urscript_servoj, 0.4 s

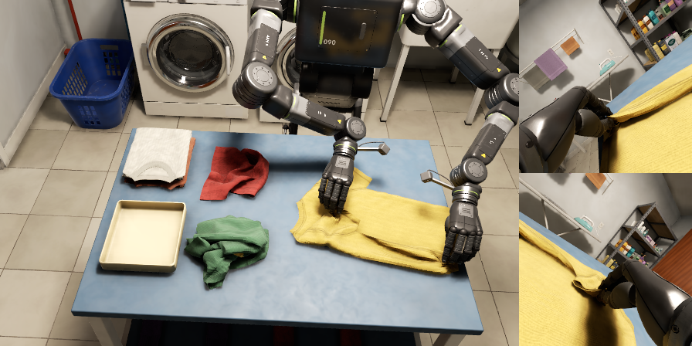R joints 82 4 -118 96 9 -96 121, 525 21 35, 56 -9 -82, 81 -14 57, 0, tips 15 44 124, 22 53 126, 3 51 126, -13 51 122, -28 52 110. L joints 50 52 -65 85 -4 -21 76, 644 293 36, 56 -10 -82, -81 14 -57, 0, tips 17 -40 125, 23 -53 127, 5 -49 125, -13 -51 122, -28 -53 110. Torso joints 287. Base. Camera 1363 -101 1034, -68 -7 -73, -12 99 2
servoj([1.4353, 0.0776, -2.0587, 1.6768, 0.1620, -1.6820, 2.1175]) # right
rq_move(255) # right
set_thumb([0.015, 0.044, 0.124]) # right
set_index([0.022, 0.053, 0.126]) # right
set_middle([0.003, 0.051, 0.126]) # right
set_ring([-0.013, 0.051, 0.122]) # right
set_little([-0.028, 0.052, 0.110]) # right
servoj([0.8813, 0.9155, -1.1421, 1.4922, -0.0685, -0.3579, 1.3190]) # left
rq_move(255) # left
set_thumb([0.017, -0.040, 0.125]) # left
set_index([0.023, -0.053, 0.127]) # left
set_middle([0.005, -0.049, 0.125]) # left
set_ring([-0.013, -0.051, 0.122]) # left
set_little([-0.028, -0.053, 0.110]) # left
set_torso([0.287])
set_base([0.000, 0.000, 0.0000])

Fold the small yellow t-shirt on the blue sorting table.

servoj([1.4467, 0.0720, -2.0709, 1.6776, 0.1752, -1.6809, 2.1297]) # right
rq_move(171) # right
set_thumb([0.015, 0.024, 0.124]) # right
set_index([0.021, 0.069, 0.125]) # right
set_middle([0.004, 0.069, 0.124]) # right
set_ring([-0.013, 0.068, 0.122]) # right
set_little([-0.028, 0.071, 0.109]) # right
servoj([0.8994, 0.9202, -1.1695, 1.4930, -0.0853, -0.3597, 1.3517]) # left
rq_move(173) # left
set_thumb([0.015, -0.025, 0.124]) # left
set_index([0.021, -0.069, 0.125]) # left
set_middle([0.004, -0.069, 0.125]) # left
set_ring([-0.013, -0.068, 0.122]) # left
set_little([-0.028, -0.070, 0.109]) # left
set_base([0.000, 0.000, 0.0003])
